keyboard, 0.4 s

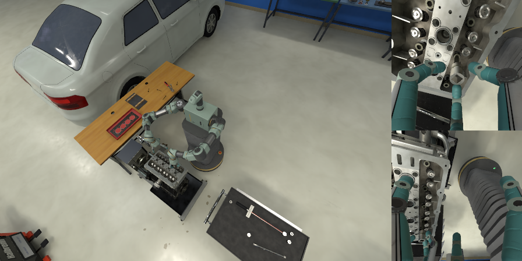R -496 1491 683, 14 99 6, 75 -15 65, 142, tips 0 -82 147, 71 41 147, -71 41 146. L -342 1553 501, -10 98 -14, -28 11 95, 44, tips 0 30 146, 26 -15 146, -26 -15 147. Base. Camera 2515, -7 87 49, 100 9 0

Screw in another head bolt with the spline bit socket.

L> x10 thumb 0 -8 0 index -7 3 0 middle 7 5 0
